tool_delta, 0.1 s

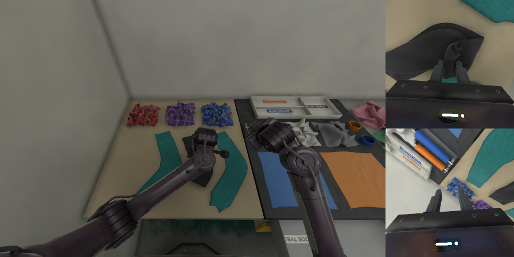R 242 479 403, 12 71 69, -73 54 -43, 36. L 13 626 332, -14 99 3, -27 0 -96, 27. Base. Head 0 49. Camera 1466, 0 75 66, 100 0 0

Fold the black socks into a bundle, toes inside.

R500500500 L500489500500500500531 B500500500
